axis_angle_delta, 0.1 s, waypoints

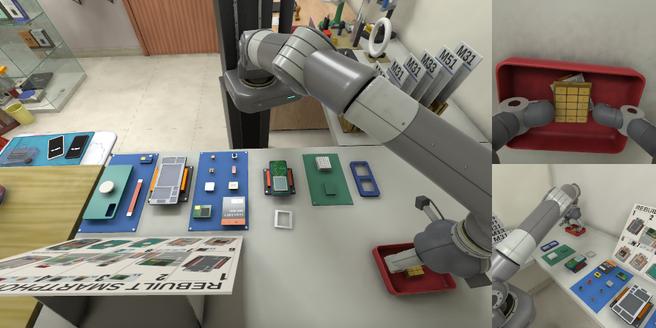R 785 110 25, 1 3 -100, 20 98 3, 37, tips 0 -32 158, 30 122 160, 0 29 160, -30 122 160. Base. Camera 777 -278 586, -57 17 -80, 33 94 -4

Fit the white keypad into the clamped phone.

position: -2.2 -0.3 4.0; rotation: 0.04 -0.09 1.00 0.5; gripper: 3.7; thumb: 0.0 0.0 0.0; index: 0.0 0.4 -0.4; middle: 0.0 0.0 0.0; ring: 0.0 0.4 -0.4
base: 0.0 0.0 0.0
